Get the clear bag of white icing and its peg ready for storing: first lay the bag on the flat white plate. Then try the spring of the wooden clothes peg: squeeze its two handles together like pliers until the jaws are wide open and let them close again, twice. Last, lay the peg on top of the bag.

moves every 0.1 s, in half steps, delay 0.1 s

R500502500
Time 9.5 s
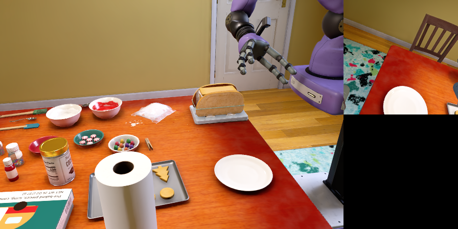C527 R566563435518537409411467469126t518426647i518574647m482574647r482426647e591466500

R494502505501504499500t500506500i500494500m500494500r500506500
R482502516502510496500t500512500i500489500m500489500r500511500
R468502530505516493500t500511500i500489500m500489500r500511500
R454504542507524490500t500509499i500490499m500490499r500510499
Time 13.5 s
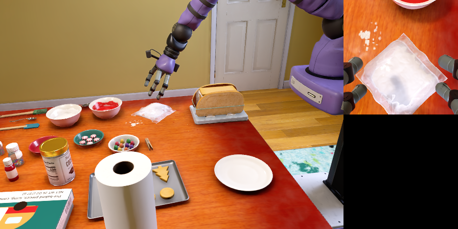C527 R479605512451586488477500597086t518449647i518551647m482551647r482449647e564493496

R500504497t500501500
R497518497t500507500i500494500m500494500r500506500
R492534497t500512500i500489500m500489500r500511500
R487546495i500488500m500488500r500512500
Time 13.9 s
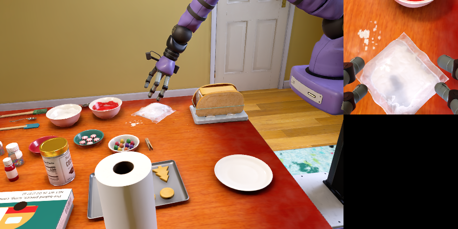C527 R478608511451586488477500597079t518453647i518548647m482548647r482452647e563494496

R487552495t500506500i500495500m500495500r500505500
R489546497t500503500i500495500m500495500r500505500
R494538497t500500499i500491499m500491499r500509499
R499532499t500501500i500498500m500498500r500502500e490520501
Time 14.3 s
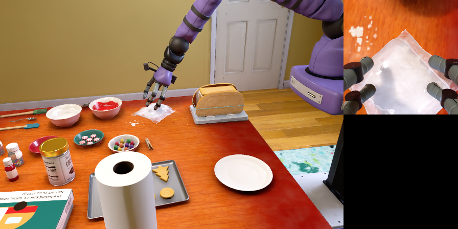C527 R476618510451586488477500597061t518462647i518539647m482539647r482461647e559502498

R499530501
R499528499i500502500m500502500r500498500
R500524500i500501500m500501500r500499500
hold
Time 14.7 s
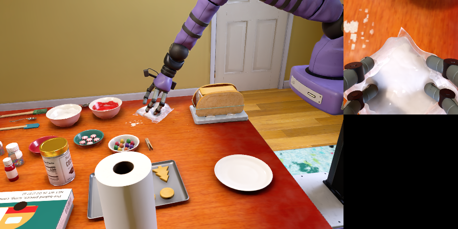C527 R475623510451586488477500597059t518462647i518537647m482536646r482463646e556506499

R500510500
Rm500502501
Rr500498501
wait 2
Rt500503500i500497500m500498500r500502500
Rt500505500i500495500m500495500r500505500
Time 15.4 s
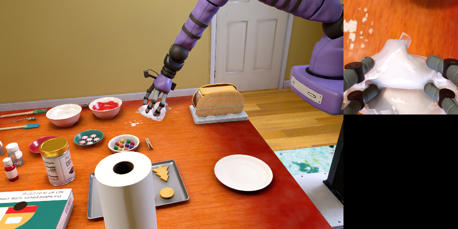C527 R475624510451586488477500597059t518462647i518537647m482536647r482463647e556507499

Rt500505500
Rt500505500i500495500m500495500r500505500
Rt500506500i500495500m500495500r500505500
Rt500506500i500495500r500505500
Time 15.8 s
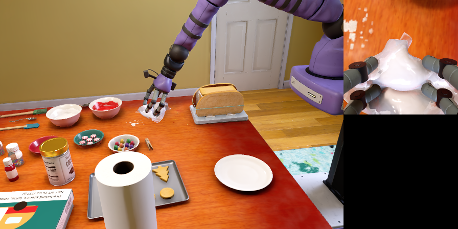C527 R475624510451586488477500597048t518468647i518532647m482533646r482467646e556507499

Rt500506500i500495500m500495500r500505500
Rt500506499i500495500r500505500
Rt500506499i500495500r500505500
Rt500506499i500495500m500495500
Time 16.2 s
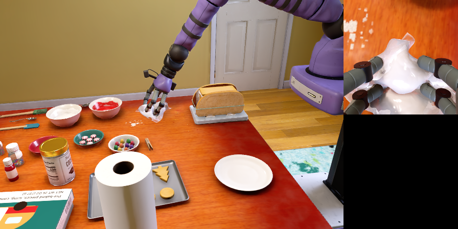C527 R475624510451586488477500597037t518473647i518527647m482531646r482470647e556507499

Ri500494500r500505500
Rt500505500i500494500r500505500
Rt500505500i500494499m500500501
Rt500506500i500493499r500505500
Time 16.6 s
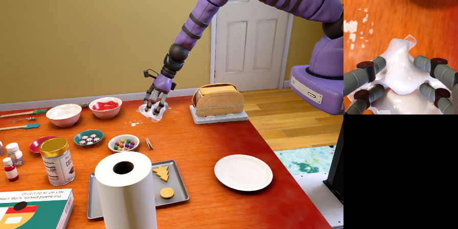C527 R475624510451586488477500597030t518476647i518523647m482531647r482471647e556507499

Rt500507499i500493499r500505500
Rt500507499m500499500r500505500
Rt500502499i500494500r500506500
Ri500493499
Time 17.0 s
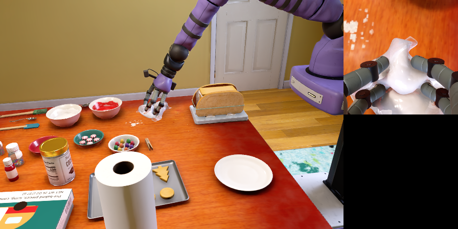C527 R475624510451586488477500597024t518480647i518520647m482532647r482473647e556507499

Rm500499500r500506500
Ri500492499r500501499
Ri500492499
Rt500505498i500493497m500495499r500507498
Rt500511496i500486493m500486497r500516496
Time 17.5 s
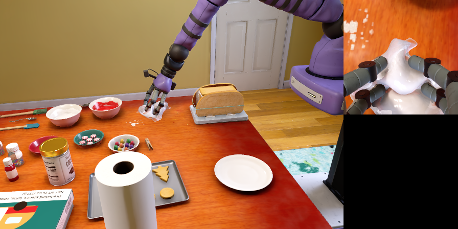C527 R475624510451586488477500597022t518478647i518516648m482533647r482472647e556507499

Rt500516494i500479490m500479495r500524493
Rt500516494i500479490m500479494r500523492
R503514500t500512496i500485494r500517495
Rt500510496m500487497
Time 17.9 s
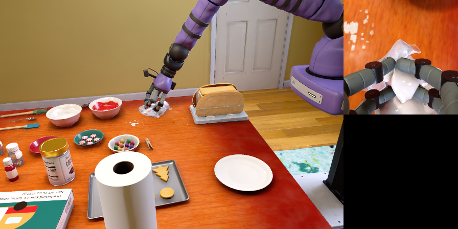C527 R475623510451586489477500597000t518487644i518503642m482519642r482488642e556507499

Rt500511496i500488495
R501516501m500489498r500512496
R501514501t500512496i500488494
R503512503i500487494r500512496
R503502503t500513495m500489498r500513496
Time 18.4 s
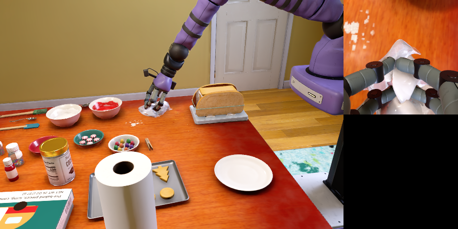C527 R475623510451586489477500597000t518488645i518503643m482516642r482490643e556506499

R501486501i500486493m500488497r500513495
R500468500i500485493r500513495
R500452500t500514494m500488496
R501446499r500510496
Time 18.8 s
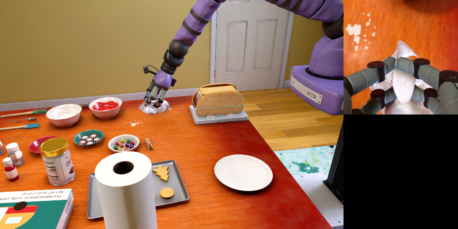C527 R475619510451586489477500597000t519488646i518503643m482515643r482494642e558503497

R504442496i500484492r500509496
R506440492t500515494m500489496
R509442486r500510496
R511446485i500483492
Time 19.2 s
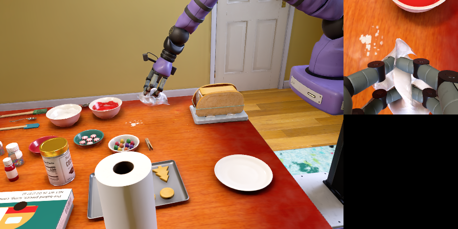C527 R476606509451586488477500597000t519488646i518502644m482513643r482495642e562495493

R512454484t500516493i500482491m500488495
R512466486m500487495r500511495
R507478490
R504490496i500481491
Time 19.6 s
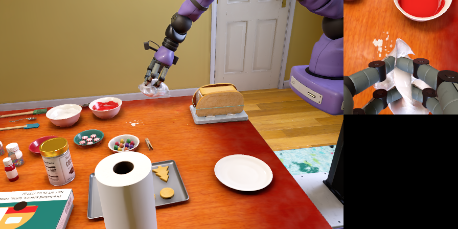C527 R478595506451586488477500597000t519489647i518503645m482514644r482496642e568488489

hold
Rt500517492i500481490
Rm500486494
hold
hold
Rr500512494
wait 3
R511498485500498500500
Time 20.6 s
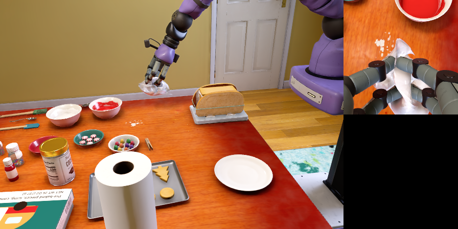C527 R479594505451586488477500597000t519488647i518502645m482513644r482495643e568487489

R523494466
R536490445501496499500
R547488430501492499500
R554488420501492499500e540462466
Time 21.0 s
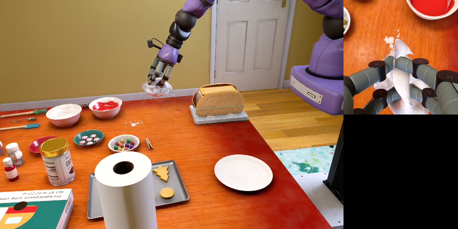C527 R483592498452587488475500597000t519488647i518502645m482513644r482495643e572483486

R557490415500492497500e543464464
R559494413500492497500e542468466
R559496413500492497500e542470469
R559496413499492499500e541474471
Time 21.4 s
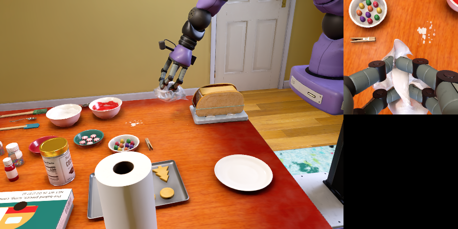C527 R496590479453587485469500595000t519488647i518502645m482513644r482495643e581475479

R557498415500492500500e541476471
R559500413501492499500e538480470
R559500413500492497500
R559504413500492497500
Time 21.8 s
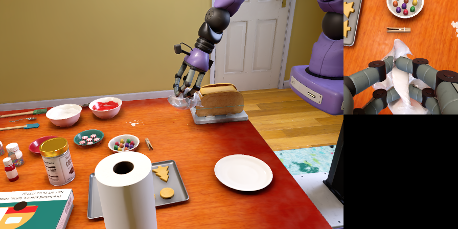C527 R509589460455588483463499593000t519489647i518502645m482513644r482495643e589470473

R557506415500492497500
R559508413500492497500
R559510416501492499500
R559514416500492500500
